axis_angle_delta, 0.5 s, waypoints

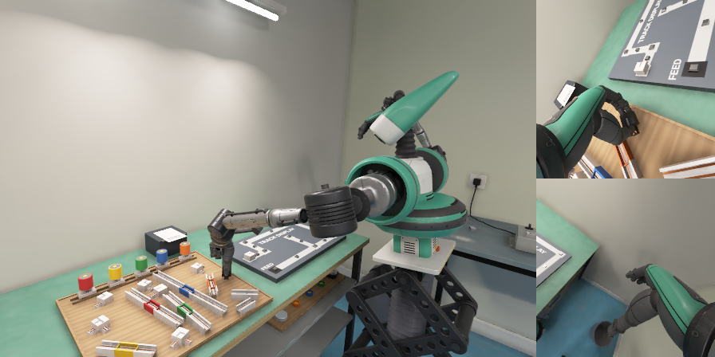R 329 -399 1267, 0 0 -100, 100 0 0, 96, tips 15 -12 123, 21 106 124, 4 106 125, -13 107 122, -28 104 102. L 416 457 868, 0 0 -100, -76 65 0, 23, tips 14 -28 124, 23 -66 125, 7 -66 124, -10 -42 56, -22 -42 51. Base. Camera -229 1015 1351, 64 -74 -21, -75 -66 3

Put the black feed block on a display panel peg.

right position: 0.0 0.0 0.0
left position: 0.4 -3.6 1.5; rotation: 0.01 0.02 1.00 30.4; gripper: 0.9; thumb: 0.4 -2.6 -0.8; index: -0.1 1.4 -0.4; middle: -0.1 1.3 -0.5; ring: -0.1 -0.1 -0.1; little: 0.0 0.0 0.0
base: 0.0 0.0 0.0
